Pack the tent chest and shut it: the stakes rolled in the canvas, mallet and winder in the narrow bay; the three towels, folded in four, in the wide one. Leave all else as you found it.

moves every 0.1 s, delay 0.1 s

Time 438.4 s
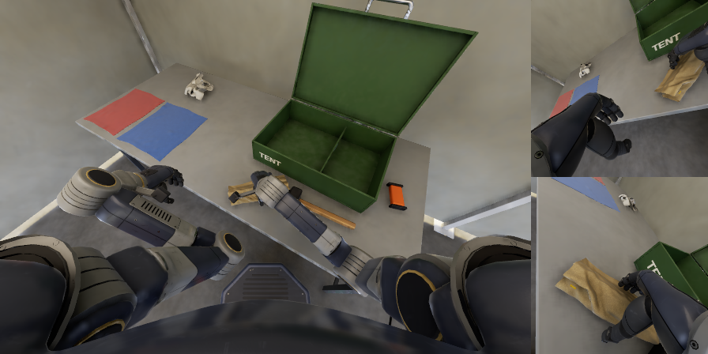C557 R492657330499600502474498596088t515495624i522598626m504598626r487599622l472599605e559631259 L428623313500600500486500401043t515482624i521424625m504424625r487423621l472421610e471624268 E500557

R500505500
hold
R500501499
hold
hold
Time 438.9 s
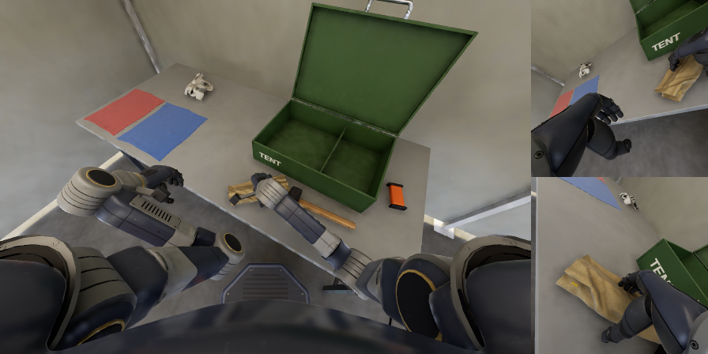C557 R492659331499600502474498597088t515495624i522598626m504598626r487599622l472599605e559631258 L428623313500600500486500401043t515482624i521424625m504424625r487423621l472421610e471624268 E500557

hold
Rt500505500i499496500m500496500r501495500l500496502
hold
Rm500496500l500496502
Rt500504500i500497500m500495500r500495500l501496502
Rt500504500i500497500l501496502
Rt500504500i500497500m500495500r500495500l500496501
Rt500504500i500497500m500495500r500495500l500496501
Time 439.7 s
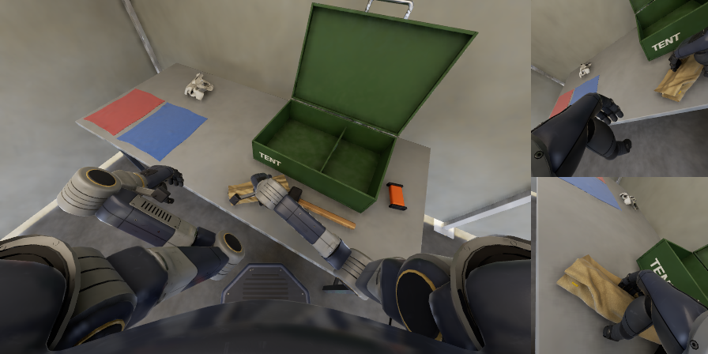C557 R492659331499600502474498597075t515502625i521592626m504592626r488592622l472592608e559631258 L428623313500600500486500401043t515482624i521424625m504424625r487423621l472421610e471624268 E500557

Rt500504500i500497500m500495500r500495500l500496500
Rt500504500i500497500m500495500r500495500
Rt500504500i500497500m500495500r500495500l499501499
Rt500504500i500497500m500495500r500495500l499503498
Rt500504500i500496500m500495500r500495500l499503498
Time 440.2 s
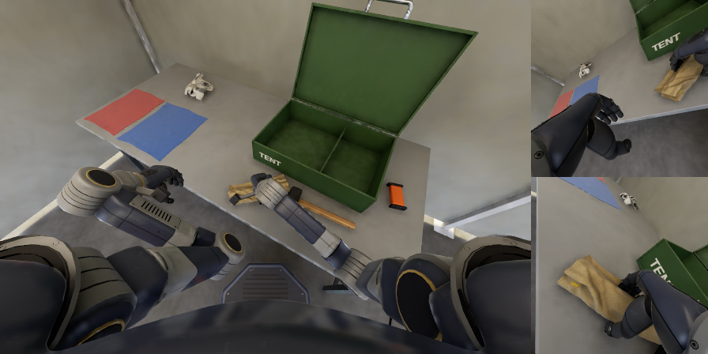C557 R492659331499600502474498597062t515508625i521587626m504584626r488584622l473583611e559631258 L428623313500600500486500401043t515482624i521424625m504424625r487423621l472421610e471624268 E500557

Rt500504500m500495500r500495500l499503498
Rt500504500i500496500m500494500r500495500l499508498
Rt500504500i500496500m500494500r500495500
Rt500504500i500496500m500494500r500495500
Rt500504500i501496500m500494500r500495500
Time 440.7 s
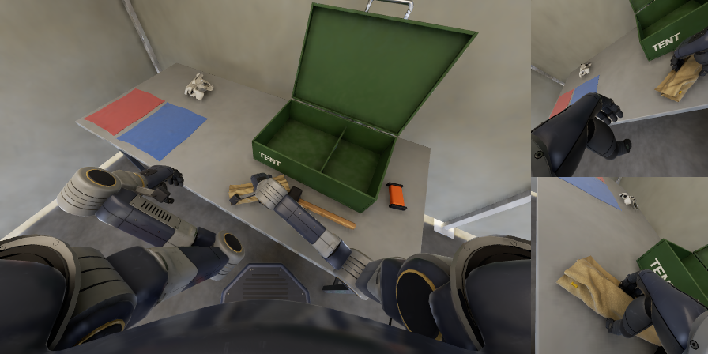C557 R492659331499600502474498597050t515514625i520582626m504576626r488576622l473589609e559631258 L428623313500600500486500401043t515482624i521424625m504424625r487423621l472421610e471624267 E500557

Rt500504500i501495500m500494500r500495500
Rt500504500i500495500m500494500r500495500
Rt500504500i500494500m500493499r500495500
Rt500504500i500494500m500493499r500495500
Rt500505500i500494500m500493499r500494500
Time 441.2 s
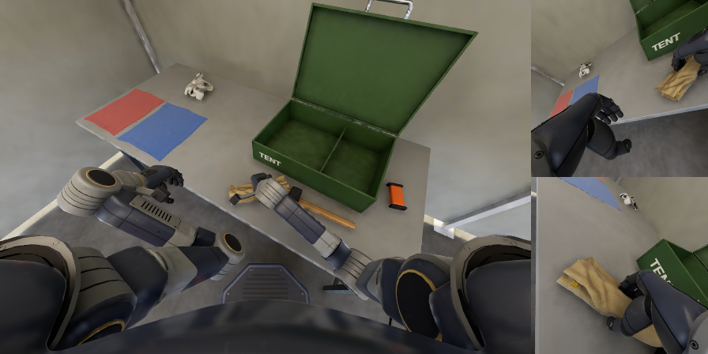C557 R492659331499600502474498596041t515516625i521574626m504571626r488569622l472591609e559631258 L428623313500600500486500401043t515482624i521424625m504424625r487423621l472421610e471624268 E500557

Rt500501500i500494500m500498499r500494500
Ri500493500r500494499
Ri500493499r500493499
Rt500503499i500492499r500493499
Rt500503499i500492499
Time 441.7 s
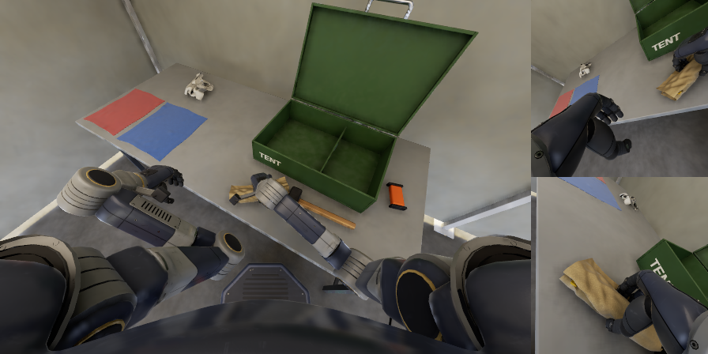C557 R492659331499600502474498596040t515513625i521569626m504568625r488564622l472590609e559631258 L428623313500600500486500401043t515482624i521424625m504424625r487423621l472421610e471624268 E500557

Rt500503499r500493499
Rt500510499i500496498m500498499r500499499
Rt501522498i499491497m500495499l500499500
Rt501531495i499487496m500494498
Rt500521497i499490497m500497499
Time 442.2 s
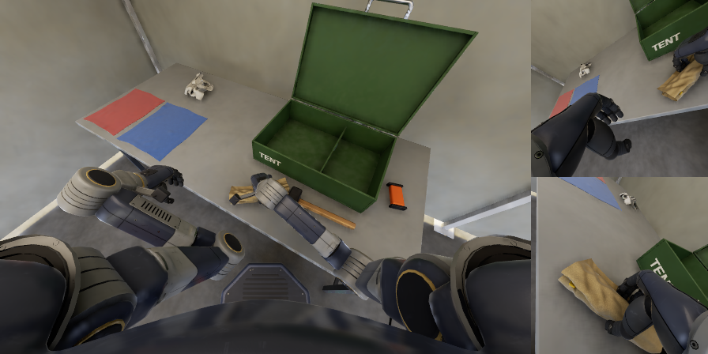C557 R492659330499600502474498597038t516513625i521566626m504565625r487563622l472590609e559631258 L428623313500600500486500401043t515482624i521424625m504424625r487423621l472421610e471624268 E500557

Rt500522496i500487497m500496499r500496499l500498500
Rt501523496i500485496m500494499
Rt501527494i500483495m500493498l500498501
Rt501530493i499482494r501494498l500498500
Rt501533492i499481494m500492497
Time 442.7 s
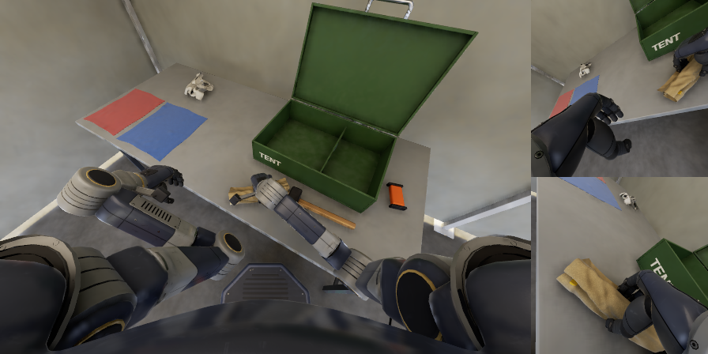C557 R492659330499600502474498597036t516515624i522566626m504565625r487564622l472588609e559631258 L428623313500600500486500401043t515482624i521424625m504424625r487423621l472421610e471624268 E500557

Rl501500500
Rt501518495i499487496m500494499l500499500
Rt501510497i499490497m500495500r500498500
Rt502511497i499489497m500495500l500499500
Rt502513495i499487496m501495499l500499500
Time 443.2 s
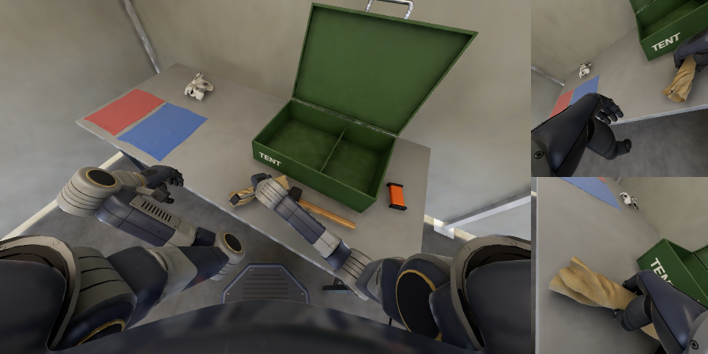C557 R492659330499600502474498597001t516539620i521554623m504556623r488559621l472585610e559631258 L428623313500600500486500401043t515482624i521424625m504424625r487423621l472421610e471624268 E500557

Rt502514495i499486496m501495499r500498499
Rt502515495i499485495r500497499l500499500
Rm500495499
Rt502517494i500484494m500495499
hold
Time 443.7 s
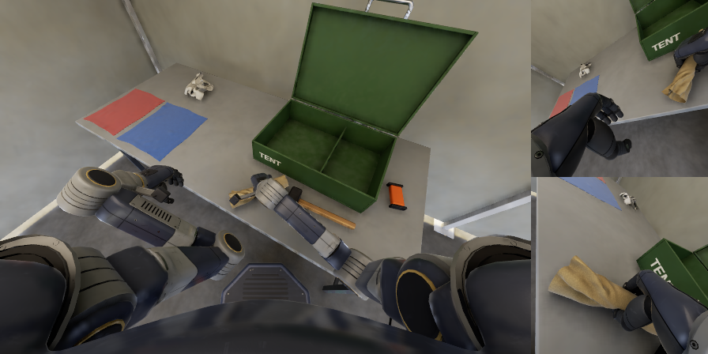C557 R492659330499600502474498597000t515538621i519553625m505552623r488557621l472584610e559631258 L428623313500600500486500401043t515482624i521424625m504424625r487423621l472421610e471624268 E500557

hold
Rt503518493i498484493m500496498
Rt503519493
hold
Ri497484494m500496498
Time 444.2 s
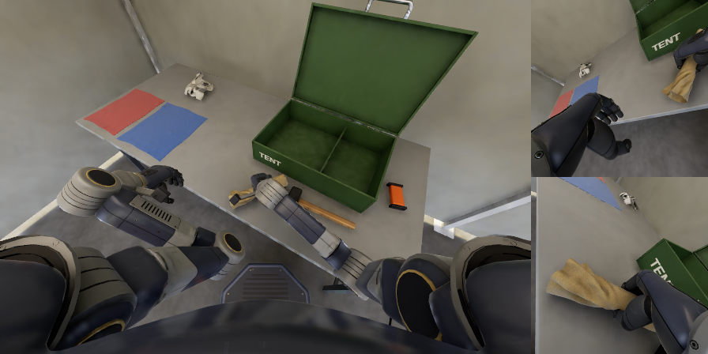C557 R492659330499600502474498597000t515538621i522552625m505551623r488557621l472584610e559631258 L428623313500600500486500401043t515482624i521424625m504424625r487423621l472421610e471624267 E500557

hold
Ri498483493m500495498
Rt504520492i500481492
hold
hold
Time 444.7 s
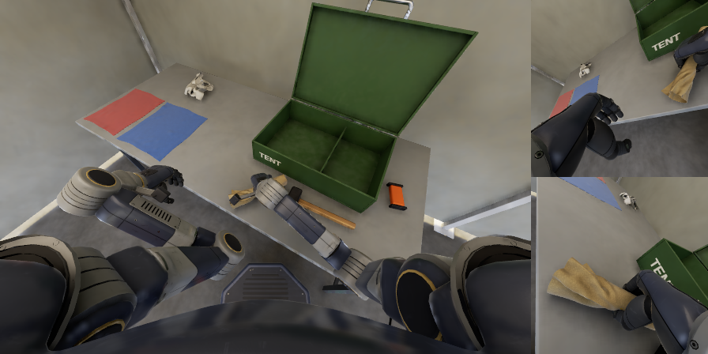C557 R492659330499600502474498597000t514537622i521552626m504550623r488556620l472584610e559631258 L428623313500600500486500401043t515482624i521424625m504424625r487423621l472421610e471624267 E500557

Rt503521492i496483493
hold
Rm500495498
Rt504522491i497481492
hold
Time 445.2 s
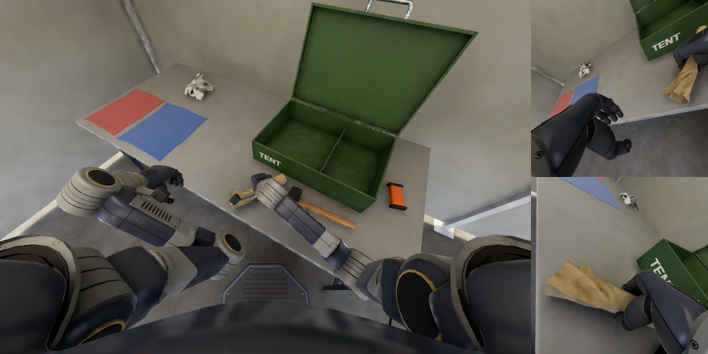C557 R492659331499600502474498597000t514536622i522553626m504549624r488556620l472584610e559631258 L428623313500600500486500401043t515482624i521424625m504424625r487423621l472421610e471624267 E500557

Rm501495498
Rr500499500
hold
hold
hold
Rr500499500
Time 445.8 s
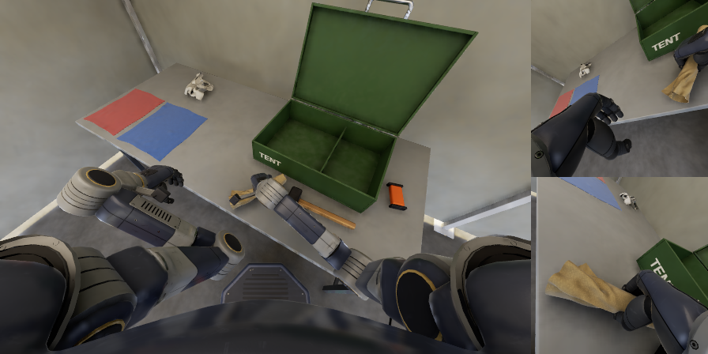C557 R492659331499600502474498597000t514536622i521553626m504549624r488556620l472584610e559631258 L428623313500600500486500401043t515482624i521424625m504424625r487423621l472421610e471624267 E500557

hold
hold
Rr500499500
hold
Rr500498500
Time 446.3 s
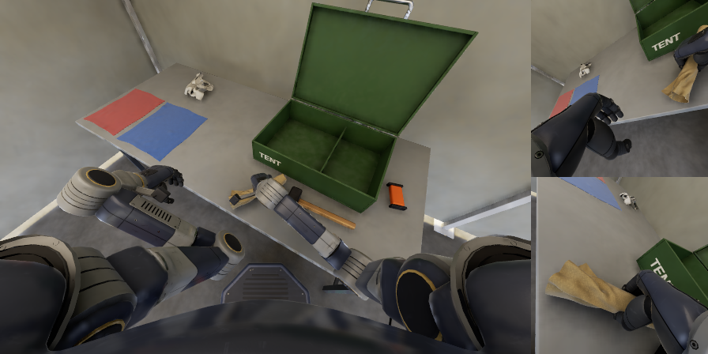C557 R492659331499600502474498597000t514536622i521553626m504549624r488555621l472584610e559631258 L428623313500600500486500401043t515482624i521424625m504424625r487423621l472421610e471624267 E500557

hold
hold
Rr500498499
hold
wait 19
R501495499
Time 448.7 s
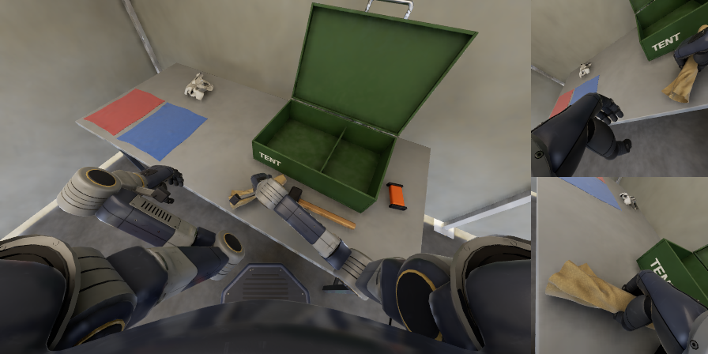C557 R492659331499600502474498597000t514535622i521552626m504548624r487554621l472584610e559631258 L428623313500600500486500401043t515482624i521424625m504424625r487423621l472421610e471624267 E500557

R501489499
R500484499
R500481500
R501480500
R501480499
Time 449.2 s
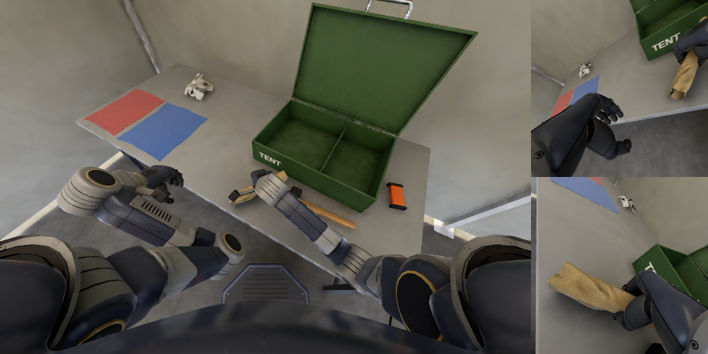C557 R492652331499600502474498597000t514535622i521552626m504548624r487554621l472584610e559630261 L428623313500600500486500401043t515482624i521424625m504424625r487423621l472421610e471624267 E500557

R500480499e502495516
R500481499
R501485499
R501489499
R500494499
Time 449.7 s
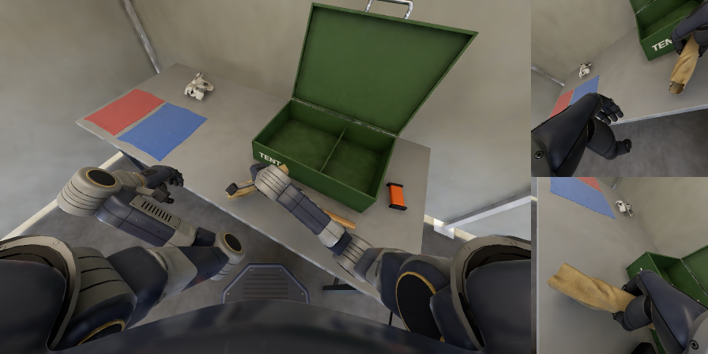C557 R492643330499600502474498597000t514535622i521552626m504548624r487554621l472584610e559628268 L428623313500600500486500401043t515482624i521424625m504424625r487423621l472421610e471624267 E500557

hold
hold
hold
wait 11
R502487499
R504476500499499499500
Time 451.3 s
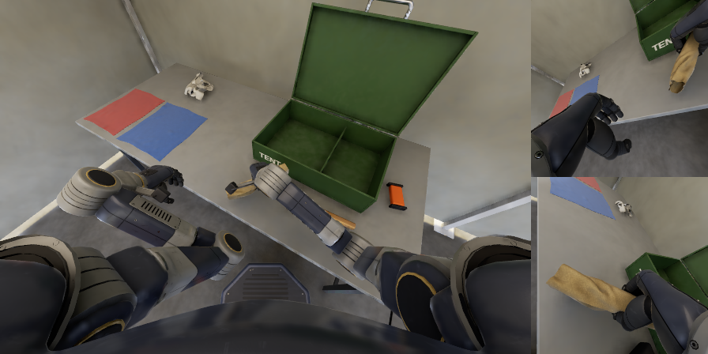C557 R492641331499600502474498597000t514535622i521552626m504548624r487554621l472584610e559627269 L428623313500600500486500401043t515482624i521424625m504424625r487423621l472421610e471624267 E500557

R506469501
R508467502499498500500
R509469501499497500500
R512473502499496500500
R518479505500495500500
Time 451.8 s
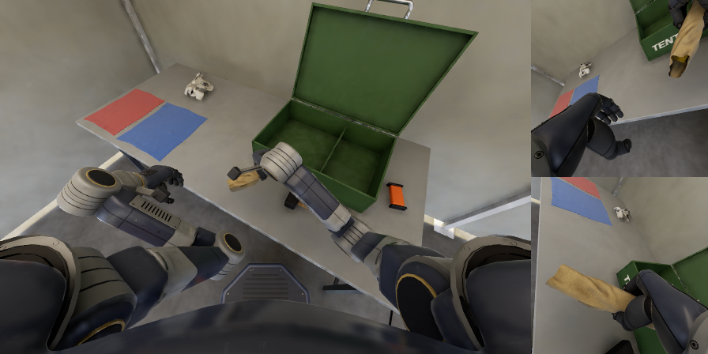C557 R497625332500600500469500595000t514535622i521552626m504548624r487554621l472584610e559623279 L428623313500600500486500401043t515482624i521424625m504424625r487423621l472421610e471624267 E500557

R524485508500495500500e514495505
R533488512500493500500
R540489516500491500500
R546491519500490500500
R549492520500490499500
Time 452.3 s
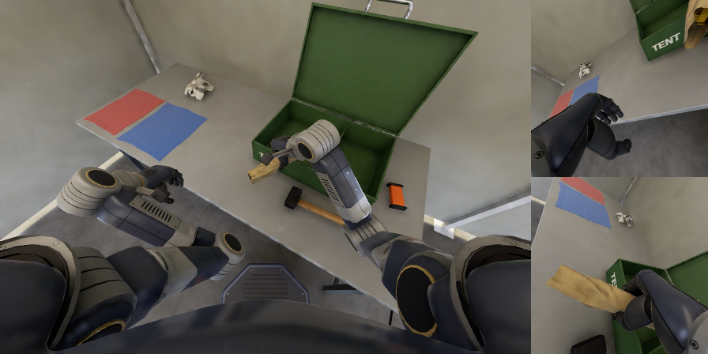C557 R515618340500600500456500590000t514535622i521552626m504548624r487554621l472584610e568621279 L428623313500600500486500401043t515482624i521424625m504424625r487423621l472421610e471624267 E500557

R549494519500490499500
R548496517500491500500
R547498516500492500500
R546499516499492499500
R547499516499491499500
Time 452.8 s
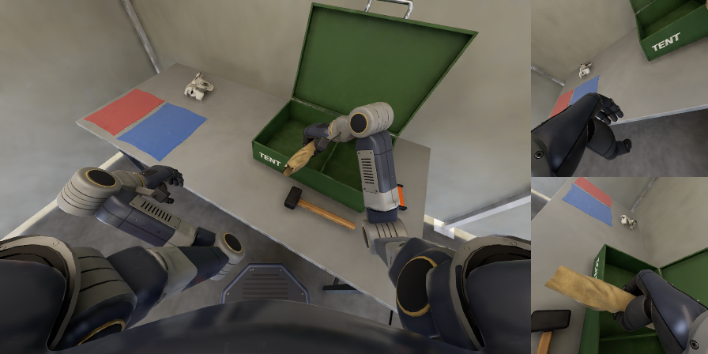C557 R541617350500600499441501581000t514535622i521552626m504548624r487555621l472584610e578618279 L428623313500600500486500401043t515482624i521424625m504424625r487423621l472421610e471624267 E500557

R548500516499491499500e522486505
R548500515499492498500
R548500514498492498500
R545500512498493498500
R542500510499494497500
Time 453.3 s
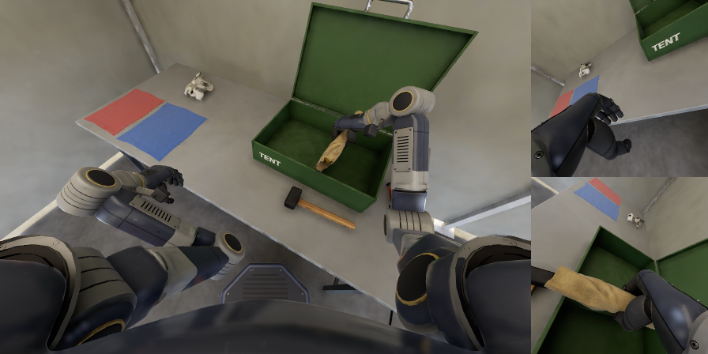C557 R567617358503600496429505570000t514535622i521552626m504548624r487555621l472584610e589609282 L428623313500600500486500401043t515482624i521424625m504424625r487423621l472421610e471624267 E500557

R538501507499495497500
R535504505498496497500
R534510504498497497500
R532515503498497497500
R528520501498498497500
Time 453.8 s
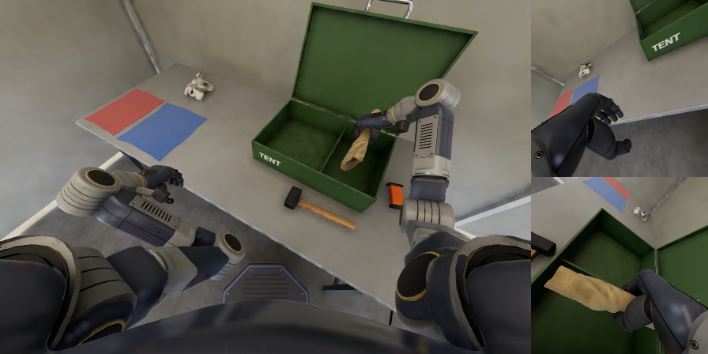C557 R587622362508599493424510564000t514535622i521552626m504548624r487554621l472584610e595603284 L428623313500600500486500401043t515482624i521424625m504424625r487423621l472421610e471624267 E500557

R524523500498498497500
R518523500
R511522499
R506523499500500499500
R504524499
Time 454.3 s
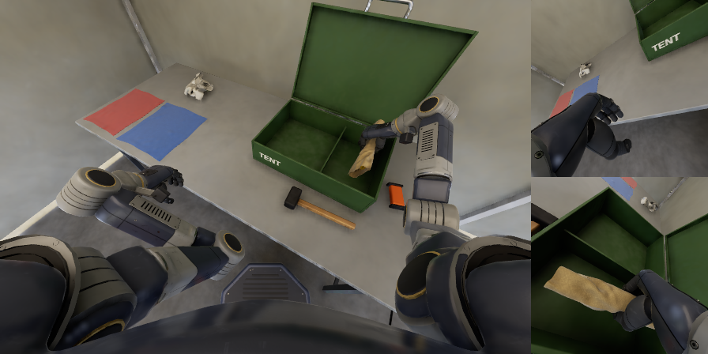C557 R597636362511599491423514562000t514535622i521552626m504548624r487554621l472584610e595604283 L428623313500600500486500401043t515482624i521424625m504424625r487423621l472421610e470624267 E500557

R502524499
R501522499
R499519499
R497516500
R495514502e499500500
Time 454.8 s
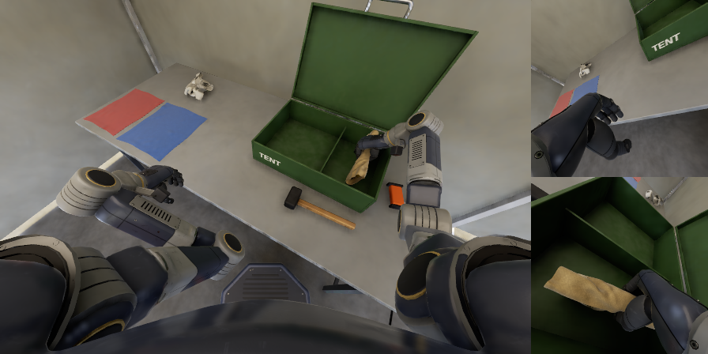C557 R597648362511599491423514562000t514535622i521552626m504548624r487554621l472584610e593607281 L428623313500600500486500401043t515482624i521424625m504424625r487423621l472421610e470624267 E500557

R494512503e499500501
R494510503
R493508503
R493506503
R493506503
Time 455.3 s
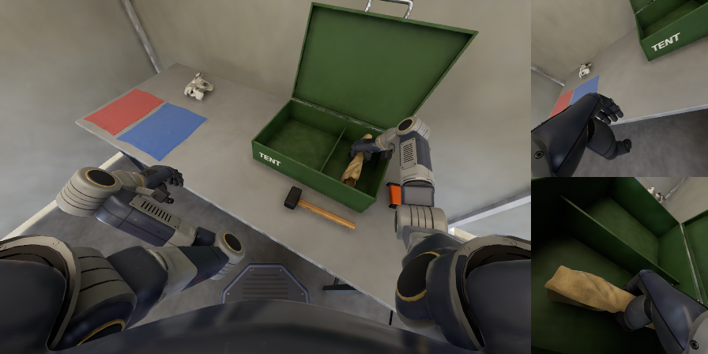C557 R594654364511599491423514562000t514535622i521552626m504548624r487554621l472584610e591607282 L428623313500600500486500401043t515482624i521424625m504424625r487423621l472421610e470624267 E500557

R494505503
R494504502
R495502502
R496502501t504524491
hold
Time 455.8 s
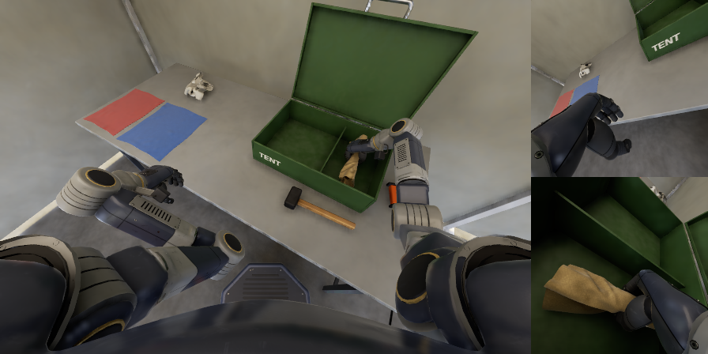C557 R592656366511599491423514562000t514535622i521551626m504548624r487554621l472584610e590607283 L428623313500600500486500401043t515482624i521424625m504424625r487423621l472421610e471624268 E500557

hold
hold
hold
R499501499
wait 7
R498502499
R497502500
R497502500
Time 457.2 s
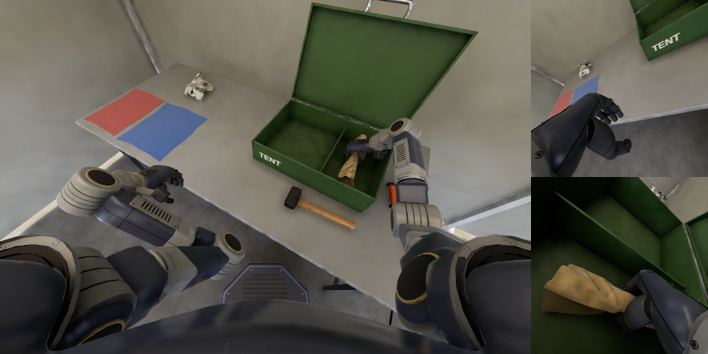C557 R591656367511599491423514562000t513535623i521551626m504548623r487554621l472584610e590607284 L428623313500600500486500401043t515482624i521424625m504424625r487423621l472421610e471624268 E500557

R497503500
R497503500
R497503500
hold
R498503499
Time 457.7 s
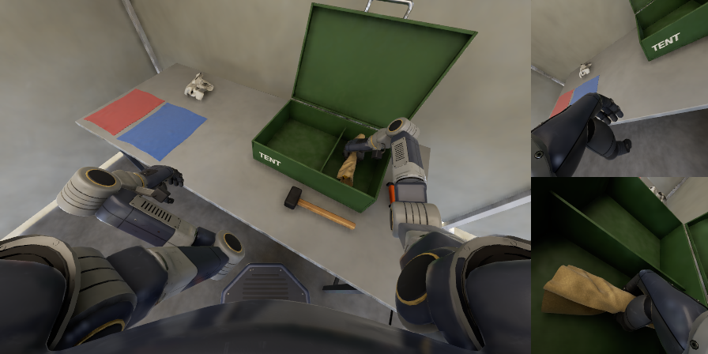C557 R590656367511599491423514562000t513535623i521550626m504548623r487554621l472584610e590607284 L428623313500600500486500401043t515482624i521424625m504424625r487423621l472421610e471624268 E500557

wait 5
R498504499t504520494i499488495m500499499r501500500l500495501
R497504499500500501500t503510499i500499499m500505501r500502501l500485501
R497504500t502500501i500509500m500512502r500506501
R497504499501500501500t502498501m500513502r500506501l500488500
R497503500i500514500l501492499
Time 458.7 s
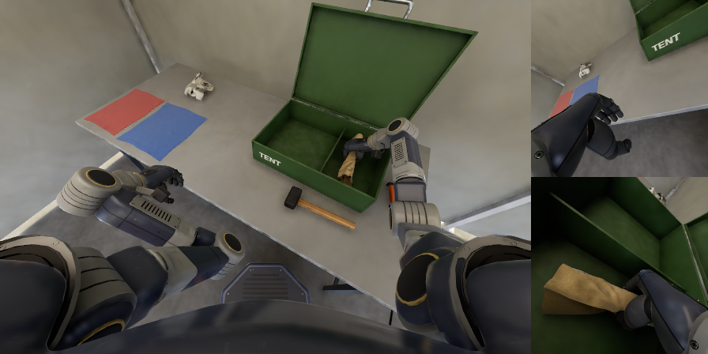C557 R590656368510599492423513562002t514535624i521551624m504553624r488558622l472570611e589607284 L428623313500600500486500401043t515482624i521424625m504424625r487423621l472421610e471624268 E500557

R497503500501500501500t501494501i500517501m500512502r500505500l501497499
R496503501t501495501i499518502m499513503l501500499
R496503501500500501500t500493501i499517502m499515503r500505500l500504499
R496503501500500501500t500493500i499517502m499515503r500505500l500505500
R497504500500500501500t500496499i500515501m500514502r500505500
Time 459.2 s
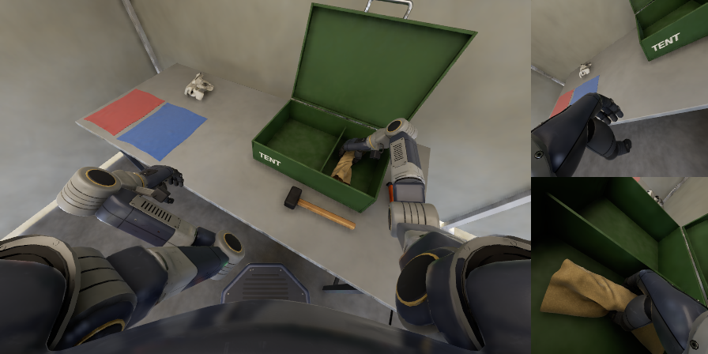C557 R589656369508599494423510563021t516528625i520565624m504564624r488564622l473567609e589607285 L428623313500600500486500401043t515482624i521424625m504424625r487423621l472421610e471624268 E500557

R497505500500500501500t500497499i500514500m500514501r500505500l500504500
R496506500500500501500i500512501m500512502r500504500l500504500
R495506501t500496500i500512501m500513502r500505500l500506500
R496506500500500501500m500511502
R496506500t500495500i501510500m500513501r500505500l500505500
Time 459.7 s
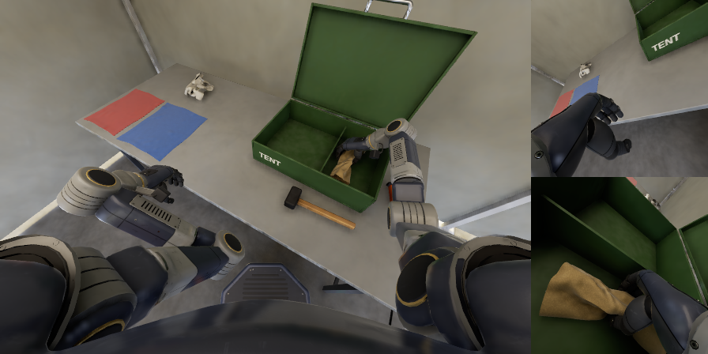C557 R587656371506600496423507563041t515522624i520579625m504577624r488573622l472575610e588608285 L428623313500600500486500401043t515482624i521424625m504424625r487423621l472421610e471624268 E500557

R496506500i501509500
R495506501499500500500t500495500i501509500m500513501r500505500l500505500
R494506502500499500500i501508501
R494506502500499500500t500495500i501510501m500516501r500505500l500505500 L499500500
Rt500496500
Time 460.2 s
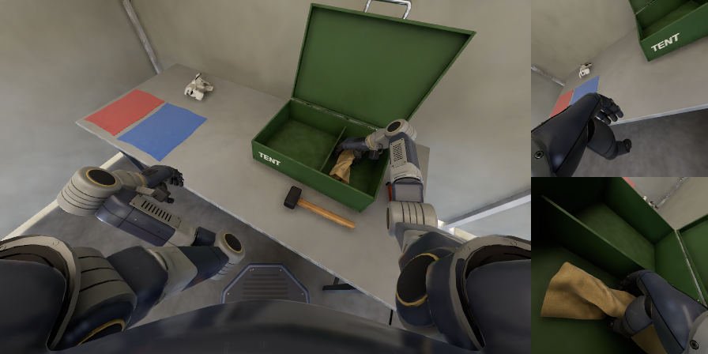C557 R587656371504600498423504563049t515515624i521582625m504578624r488579622l472581610e588608286 L428623313500600500486500401043t515482624i521424625m504424625r487423621l472421610e470624269 E500557

R494506501499500500500t500495500i500512500m500519501r500504500l500504500
R494506501t500496500i500512500m500519501r500503500l500503500
R495506501499499499500t500496500i500512500m500520500r500504500l500503500
R495505501t500496500i500508500m499523500r500504500l501503500
R496505500498498499500t500496500i500506499m499526499r500505500l500504499
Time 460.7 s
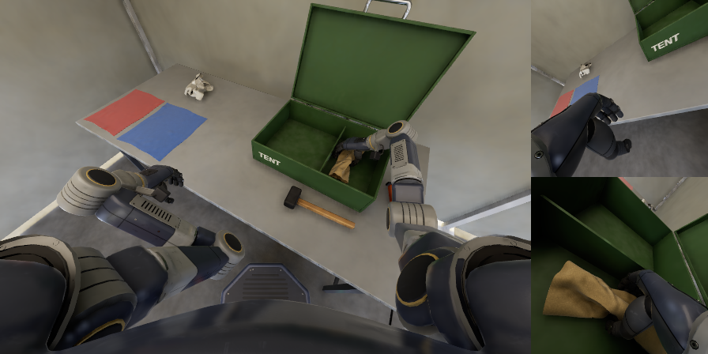C557 R587656371502600499423502563063t515509624i521593625m505581625r488585622l472587610e588608285 L428623313500600500486500401043t515482624i521424625m504424625r487423621l472421610e470624269 E500557

Ri499503499m499526499
R496504500t500497500i499498500m499527499r500503500l500502499
R495504500499499499500i500493501m499526499
R495504500i500493501m500524498
Rl500501500
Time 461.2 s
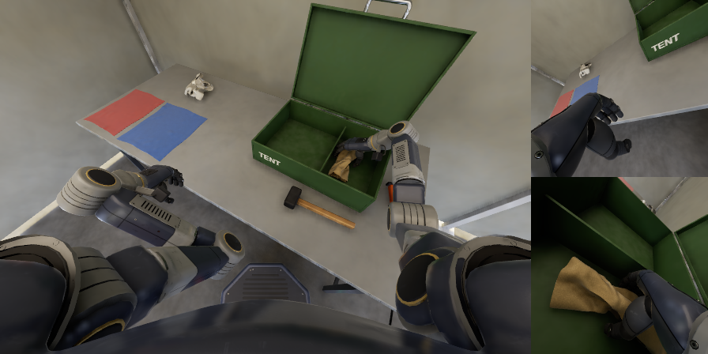C557 R588656371502600500422501563072t515505624i521592625m504592625r487590622l472591608e588608284 L428623313500600500486500401043t515482624i521424625m504424625r487423621l472421610e470624269 E500557

hold
Rm500516499
Ri500499500m500515499
Rm500514499
Rt500499500m500511499
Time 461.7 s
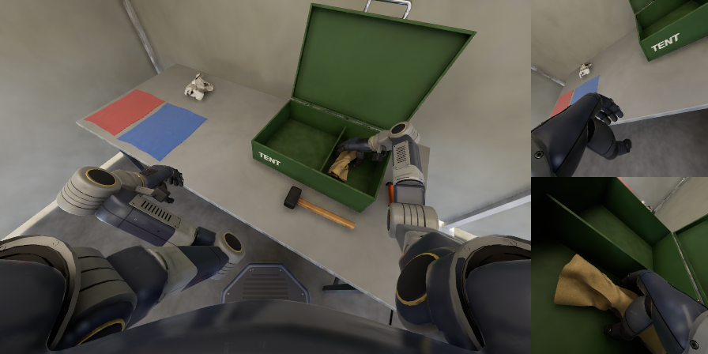C557 R588656371502600500422501563073t515505624i521590626m504595625r487590622l472592608e588608284 L428623313500600500486500401043t515482624i521424625m504424625r487423621l472421610e470624269 E500557

R494503501m500510500
R495502501498499499500t500498500i500501500r500502500l500501500
R496499501m500510500
R497496500498499500500i500502500l500502499
R498493500t500499500m500508499
R498489499t500499500m501505499r500501500
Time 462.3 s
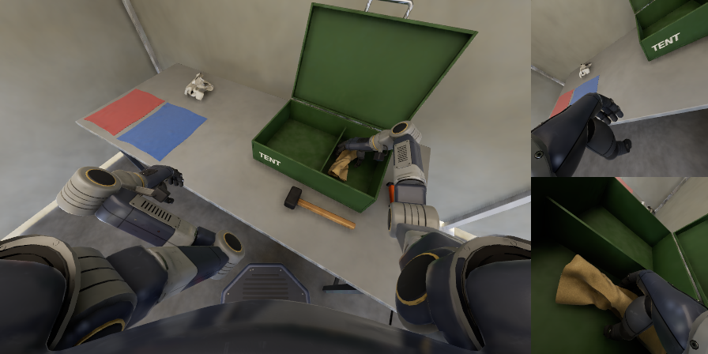C557 R588655370501600499422501562077t515503624i521591626m504599626r487592622l473591608e589608284 L428623313500600500486500401043t515482624i521424625m504424625r487423621l472421610e470624268 E500557

R497483499m501502498
R497479498t500501500m501508498
R497477498t500506500i500498500m500503499r500499500l500502499
R497475498t501512500i500494500m500499500r500498500l500501500
R498474496500499500500t501515500i500493500m500495500
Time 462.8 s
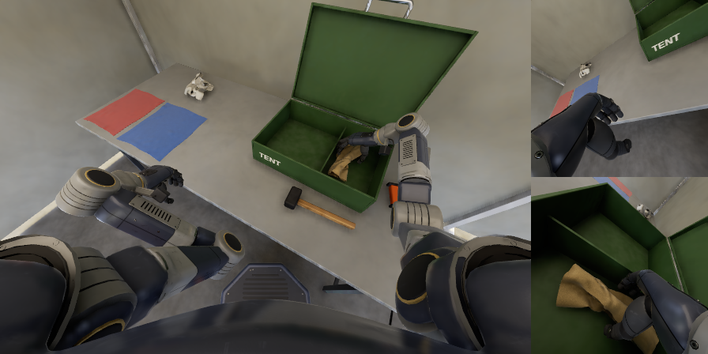C557 R588647369501600499422502562075t515505624i521590626m504600625r487592622l473590609e590607284 L428623313500600500486500401043t515482624i521424625m504424625r487423621l472421610e470624268 E500557

R500474494t500494500i500503500m500492500r500501500l499504499
R503473492500499500500m500494500
R505471490501498500500
R506471489501498501500e510492498
R507473489
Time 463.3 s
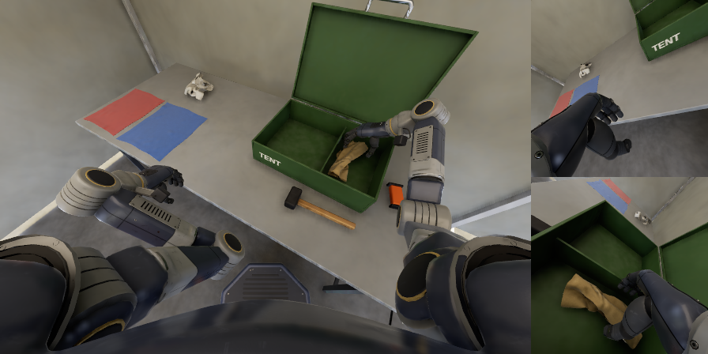C557 R590631365501600500420501560075t515502624i521592626m504592625r487592622l472593608e594604283 L428623313500600500486500401043t515482624i521424625m504424625r487423621l472421610e471624267 E500557

R507476490500499501500
R505481491
R502488494500499500500
hold
hold
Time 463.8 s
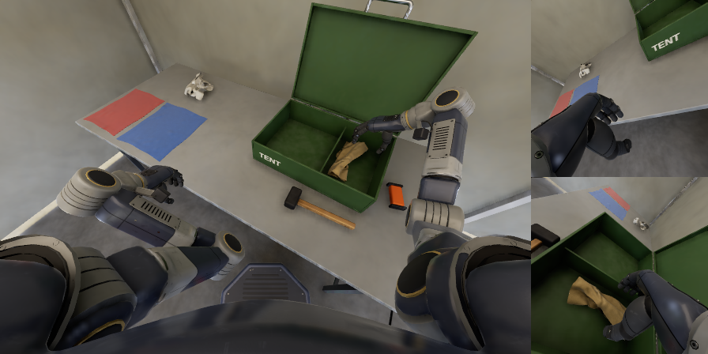C557 R593622362500600500419500559075t515502624i521592626m504592625r487592622l472593608e597602282 L428623313500600500486500401043t515482624i521424625m504424625r487423621l472421610e471624267 E500557

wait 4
R498499499
hold
hold
hold
R505498492500498500500
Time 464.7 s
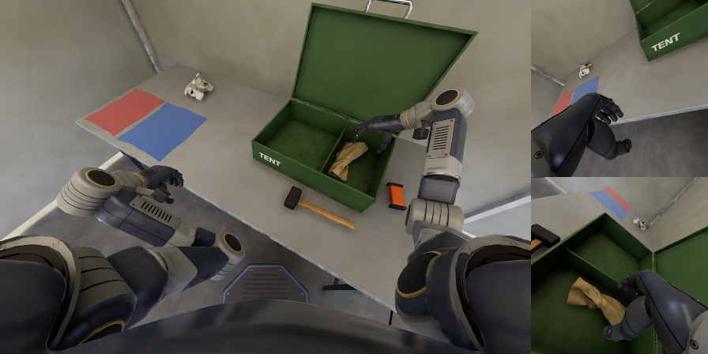C557 R592623362500600500419500559075t515502624i521592626m504592625r487592622l472593608e597602283 L428623313500600500486500401043t515482624i521424625m504424625r487423621l472421610e471624267 E500557

R512496485500496500500t500501500
R518495479500495500500t500500499
R521495475500494500500t500501500l500501500
R523497474500493500500i500499500
R524498474500492500500m500499500r500499500
